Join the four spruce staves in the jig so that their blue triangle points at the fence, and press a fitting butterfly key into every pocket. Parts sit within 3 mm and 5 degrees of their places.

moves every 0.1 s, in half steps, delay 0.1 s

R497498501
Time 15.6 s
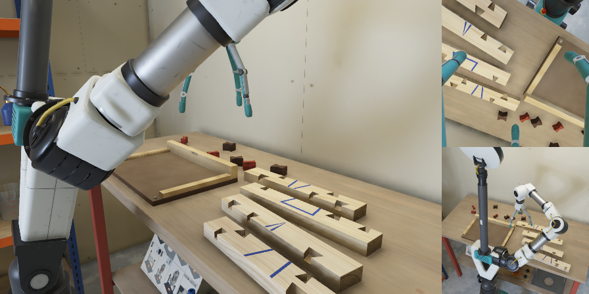C515 R500528445500600500444500583175t500404700i583548700m417548700e514471359

B495499502
B482496507
B469493512
B463492514
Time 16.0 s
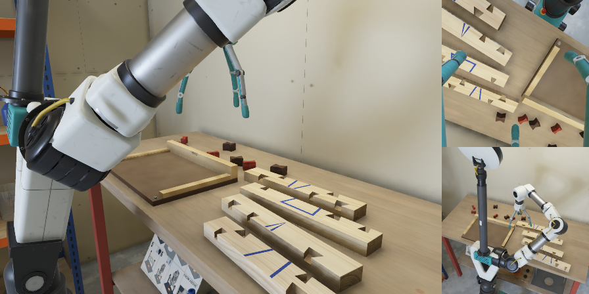C515 R495528443500600500443500582175t500404700i583548700m417548700e510471356

B469493512
B483497507
hold
hold
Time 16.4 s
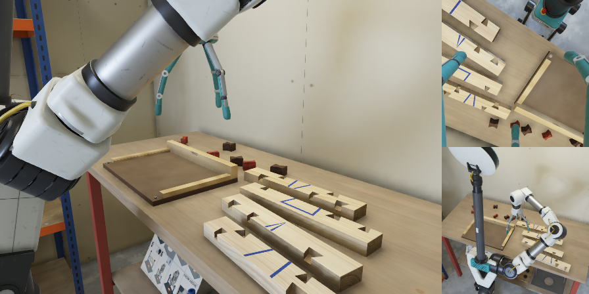C515 R488528438500600500441500581175t500404700i583548700m417548700e505471353

hold
hold
hold
hold
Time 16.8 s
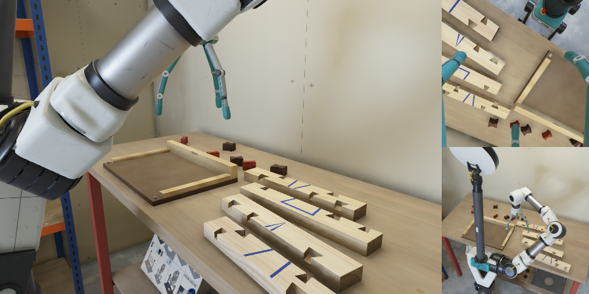C515 R488528439500600500441500581175t500404700i583548700m417548700e505471353

hold
hold
R509512489500486500500t500505500i496498500m504498500
R523526474500470500500t500510500i491495500m509495500
R542546455500450500500t500512500i490494500m510494500
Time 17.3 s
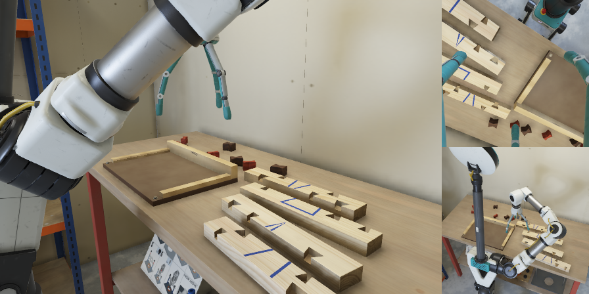C515 R489529438500600500438500579174t500407700i581547700m419547700e507473352

R555560442500434500500t500511500i491494500m509494500
R566574431500420500500t500511500i491494500m509494500
R574584421501410498500t500511500i490495500m510495500e530594413
R580590416501404498500t500511500i490495500m510495500e522598408
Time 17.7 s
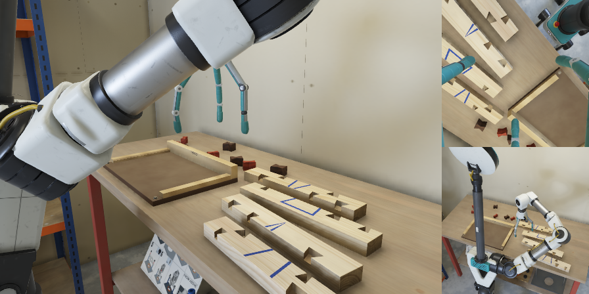C515 R498539429499600500414499552143t500423700i568539700m432539700e513485341

R582592412499400497500t500511500i490495500m510495500e513598407
R581592414498400499500t500511500i490494500m510494500e506598410
R580592416498400499500t500511500i490494500m510494500e499596415
R574588421499408497500t500511500i490494500m510494500e490584421
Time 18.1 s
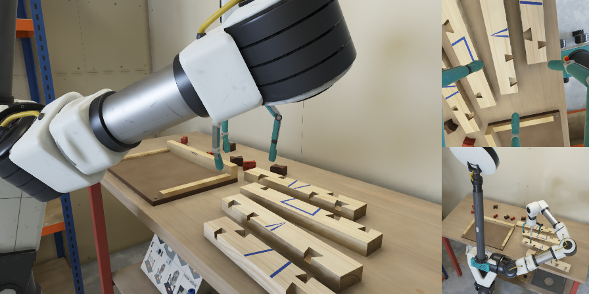C515 R512554415499600500400499500114t500437700i555532700m445532700e514500326

R565582429499418497500t500503500i496498500m504498500
R551570444499436497500t500514499i482489499m518489499
R537560459499452497500t500503500i497498500m503498500
R522548476500470500500t500511499i487493499m513493499
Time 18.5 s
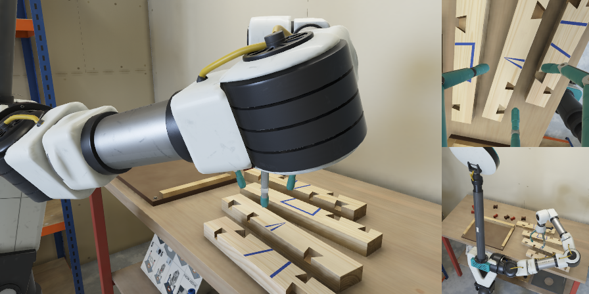C515 R523567404500600500410500457084t500450699i541524699m459524699e512511317

R509538489500484500500t500496500i506504500m494504500
R502524497
hold
hold
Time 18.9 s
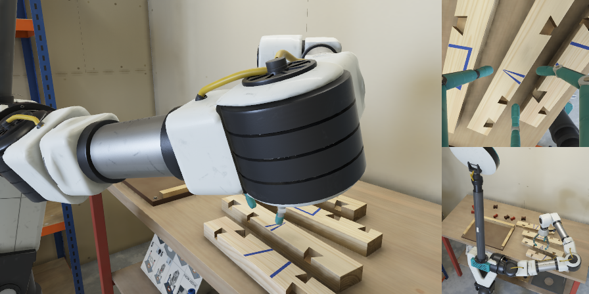C515 R525573402499600500414500449089t500448699i544525699m456526699e512513315

hold
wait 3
R494494501
hold
hold
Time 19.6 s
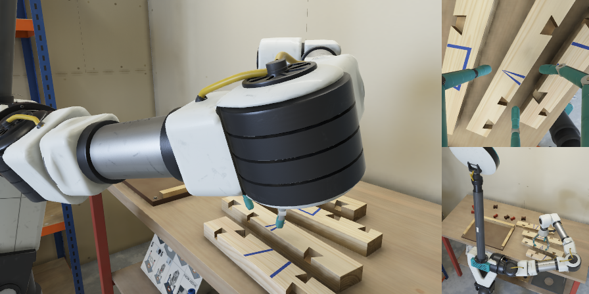C515 R525573402500600500414500449091t500448699i545526699m455526699e512513315

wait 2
R494506501
R494516501498500499500
R494532501
R496542500
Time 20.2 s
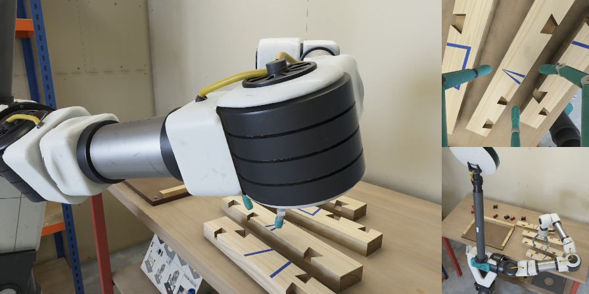C515 R524575402500600500414500448091t500448699i545526699m455526699e512514315

R497546501
R497544501
R497536501
R497526501
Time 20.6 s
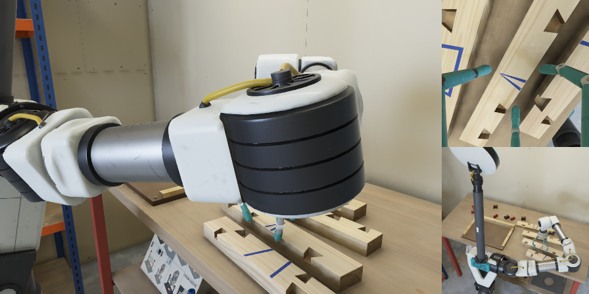C515 R524582402500600499414500449091t500448699i545526699m455526699e512516315

hold
hold
hold
hold
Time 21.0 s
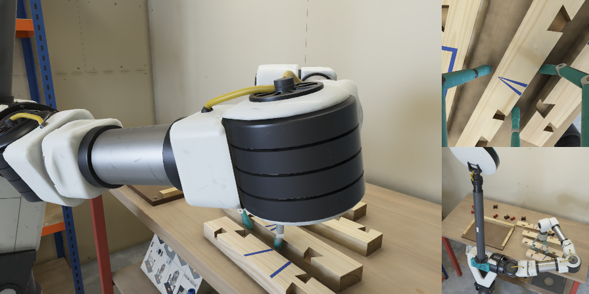C515 R524585402500600500414500449091t500448699i545526699m455526699e512517315

Rt500514500
Rt500517500
Rt500516500
Rt500515500
Rt500516499
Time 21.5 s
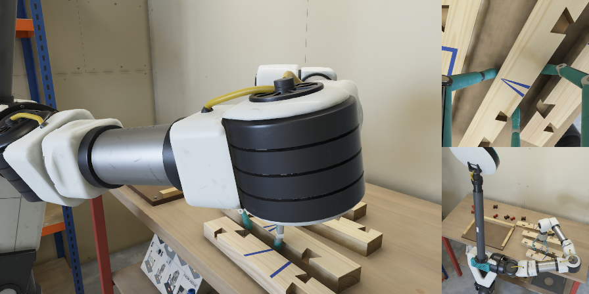C515 R524585402500600500414500449083t500462700i545527699m455528699e512517315

Rt500517498
Rt500518497
Rt500517496
hold
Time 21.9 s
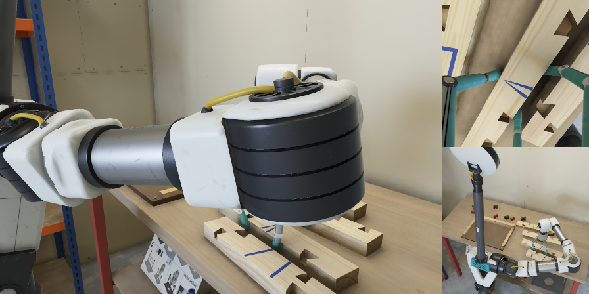C515 R524585402500600500414500448083t500468700i545532699m455532699e512517315

Rt500512496i499494500
hold
hold
hold
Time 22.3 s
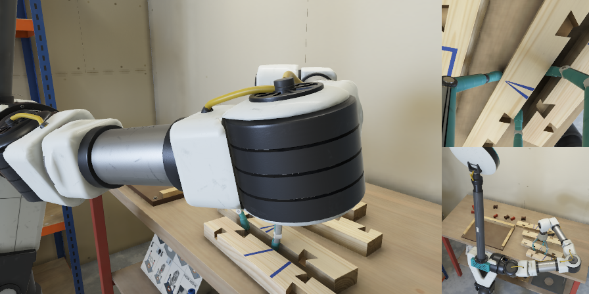C515 R524585402500600500414500448083t500469699i545533699m455533699e512517315

R497474501
R495448504e496482500
R488414516501498498500e501466514
R476396535e508452533
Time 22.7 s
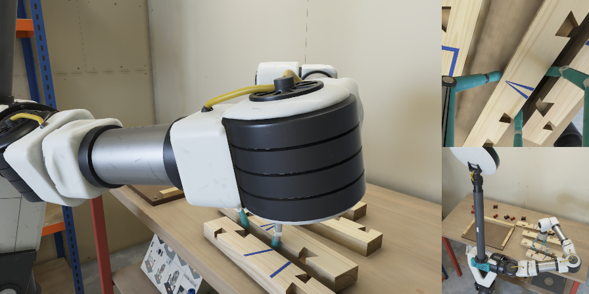C515 R524581402500600500414500449083t500469699i545533699m455533699e512515315

R458406573e523444569
R439430606498498499500e533436598
R422458633e540438626
R415480645498496499500e537442642
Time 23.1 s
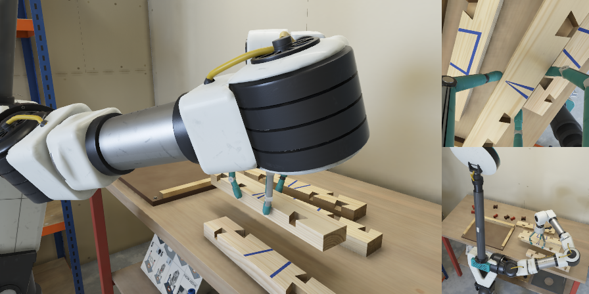C515 R518568414501600499415500448083t500469699i545533699m455533699e517504329

R412490650500496500500e531452648
R413496648e520454651
R413496648502496501500e509460656
R412496650e498462659
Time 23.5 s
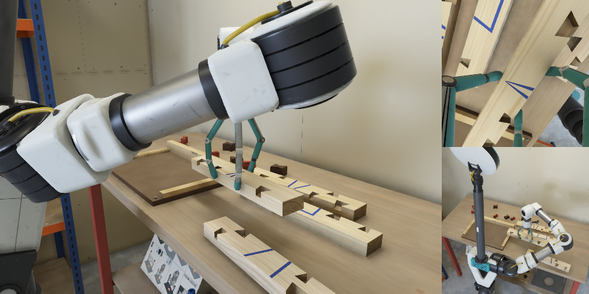C515 R505566437501600498416500446083t500469699i545533699m455533699e521495355

R412496650503496499500
R412498650
R413498648501496498500
R413498648500496500500
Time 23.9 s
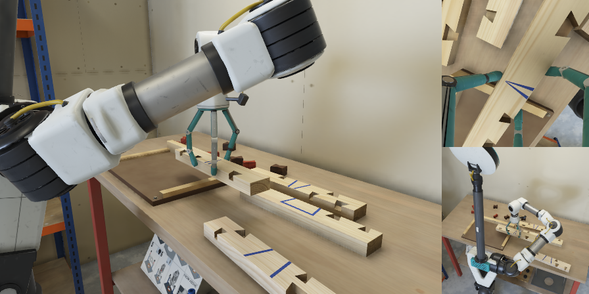C515 R491566461501600499417500444083t500469699i545533699m455533699e518491382

R413496648
R412496650502496501500e440498651
R413498648503496499500
R414498647
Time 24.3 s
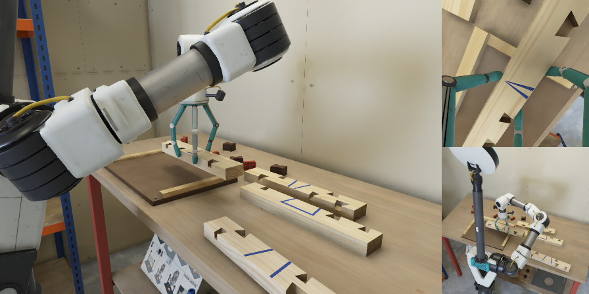C515 R477566485501600498418499443083t500469699i545533699m455533699e508490407

R419504635
R428512620503498499500
R446528591
R462540561501498498500
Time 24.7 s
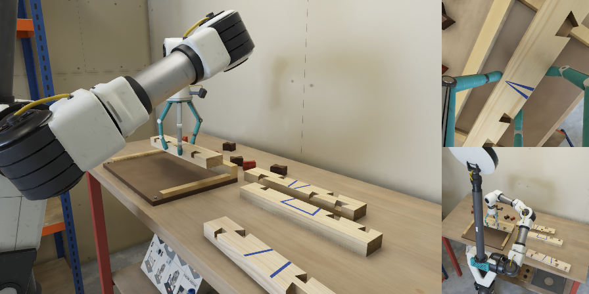C515 R465568507501600498419500442083t500469699i545533699m455533699e496493427

R480544532
R489538514
R495522504
hold
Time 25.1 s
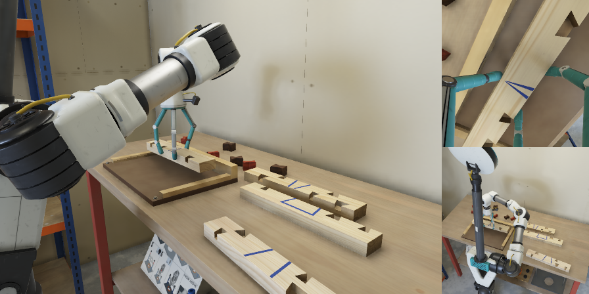C515 R461575513502600498419500441083t500469699i545533699m455533699e493497431

hold
R498498499502500501500
hold
hold
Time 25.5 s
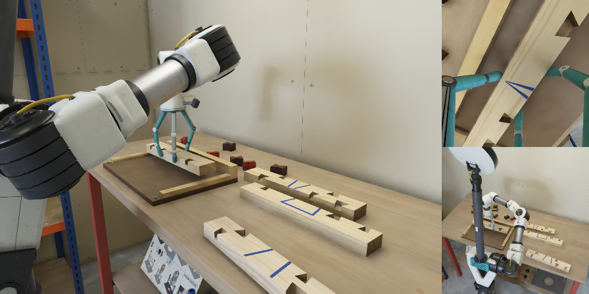C515 R461576513501600499419500441083t500469699i545533699m455533699e494497431

hold
R499504502497500501500
R500510504494500501500
R496514510492500502500
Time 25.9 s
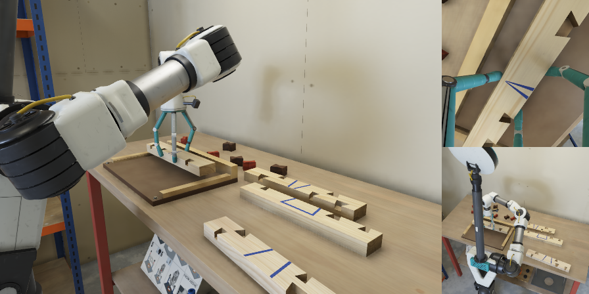C515 R461576513501600498419500441083t500469699i545533699m455533699e494498431

R493514512
R491514506
R494514501502500501500
R498514499505500503500
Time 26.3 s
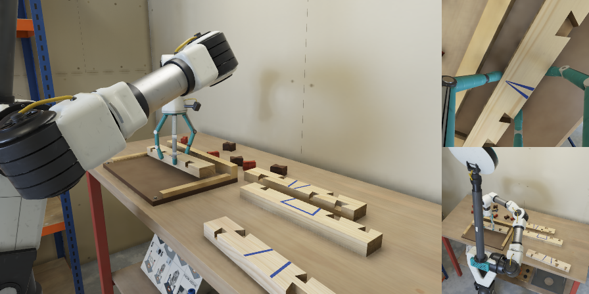C515 R461579514500600495419497441083t500469699i546533699m455533699e492500434

R498514499505500503500
hold
hold
hold
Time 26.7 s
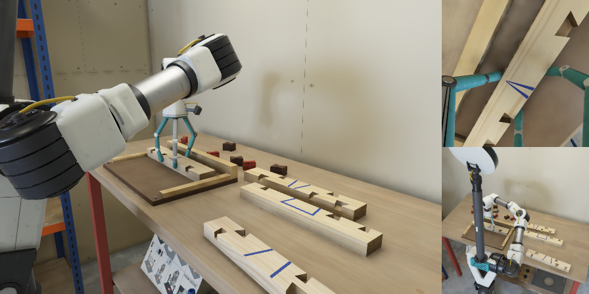C515 R461581514498600498419497441083t500469699i545533699m455533699e494501432

hold
Rt500483500
Rt500481501
Rt500479501
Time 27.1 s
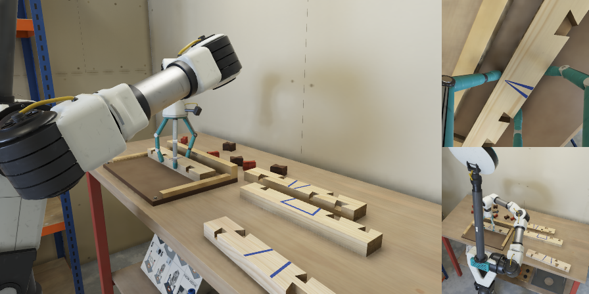C515 R461581514498600497419497441087t500456699i545528699m455528699e494501432

R497500501t500491500
Rt500502500
Rt500509499
Rt500509500
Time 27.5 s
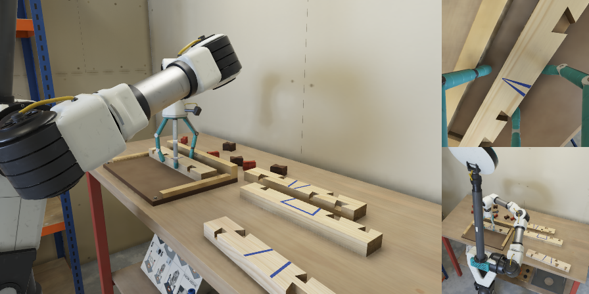C515 R461581514498600498419497441090t500452699i545528699m455528699e494501432

Rt500504500
hold
hold
R497492498510500487500
R493488496519500477500
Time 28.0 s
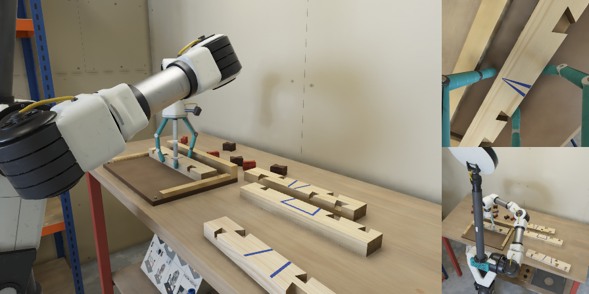C515 R461581514499600498419498441087t500456699i545528699m455528699e494501432

R490482494525500466500
R488484493528500463500
R490486494527500460500
R492486497526500462500e460434492
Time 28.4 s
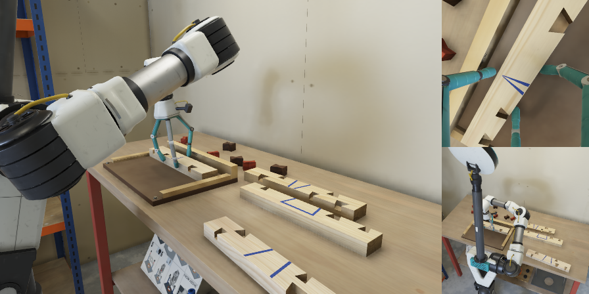C515 R461579514518597513421523443087t500456699i545527699m455527699e492490429

R506490506520500472500e472458497
R520492517e487482499
R529498522
R530498523
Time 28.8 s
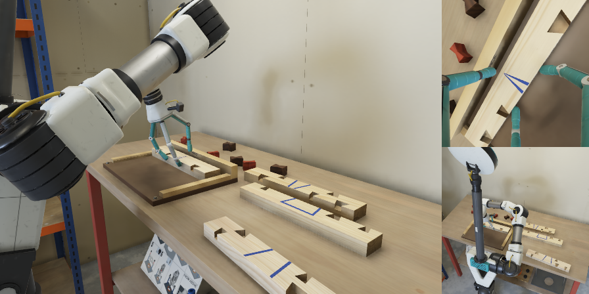C515 R464578516530593521425537445087t500456699i545527699m455527699e488485428

R520498517
R514498511
hold
hold
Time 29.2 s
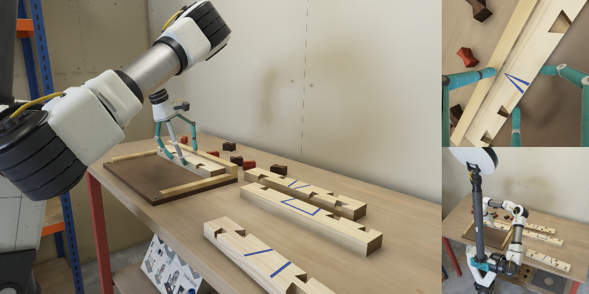C515 R467578518530593521425536445087t500456699i545528699m455529699e489486429

hold
R497496498i500498500m500498500
R491488495500500500500i500499500m500499500
R491472495497500505500i501500500m499500500
R495456492491500511500t500498500i501501500m499501500
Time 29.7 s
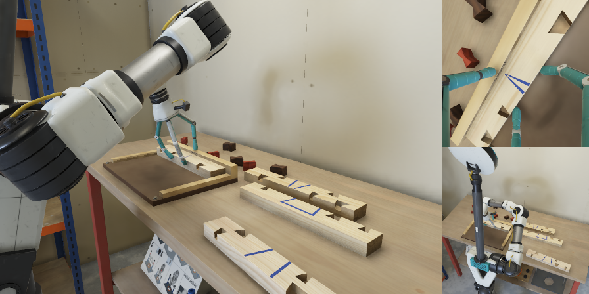C515 R467577518530593521425536445088t500456699i545528699m454528699e489485428

R522448480486500519500t500493500i503502500m497502500
R552452462483498524500t500492500i502500500m498500500
R588464437484498523500i500498500m500498500
R613478417487498518500i498497500m502497500
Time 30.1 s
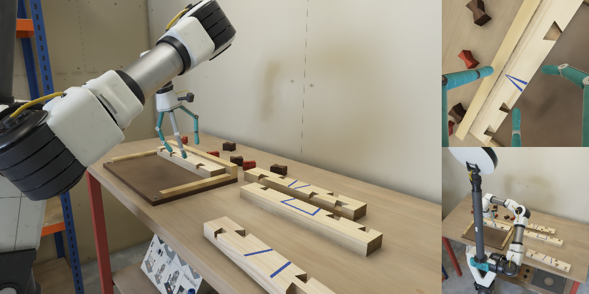C515 R470570514520597514422525443095t500449699i547529699m452529699e496487422

R624490405490498513500i498498500
R628496400492498509500
R629498398493498507500m501499500e571520389
R630498399493498507500e562522392
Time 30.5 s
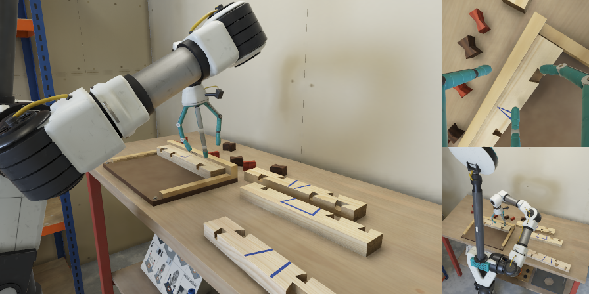C515 R490568499512599509421515441093t500448699i545527699m454527699e509490405

R629498401493498507500e552522396
R629498401493496507500e545524401
R629498401493496507500
R629498401493498507500
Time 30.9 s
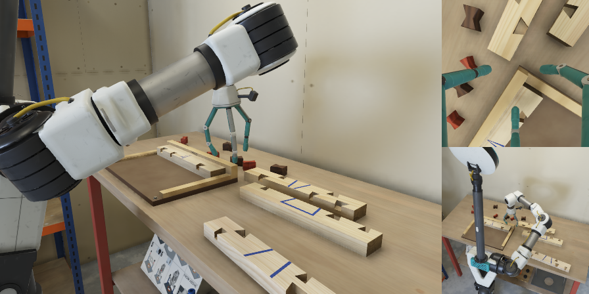C515 R511568483508600506422510439092t500448699i545527699m454526699e517493388

R629498401493498507500
R626500402493498507500
R618506408493498507500
R604512419494498506500
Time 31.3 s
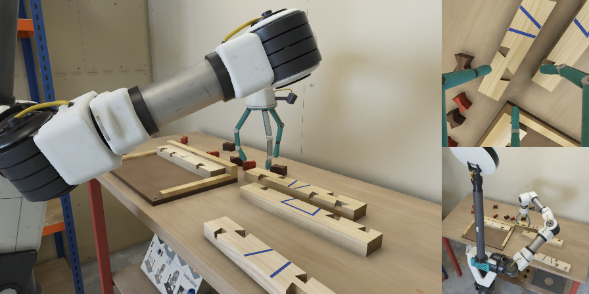C515 R532568467503600503422504437092t500448699i545527699m454526699e522498375

R581526437495498504500
R555536456
R529540476497500501500e508522491
R511534490e505516496
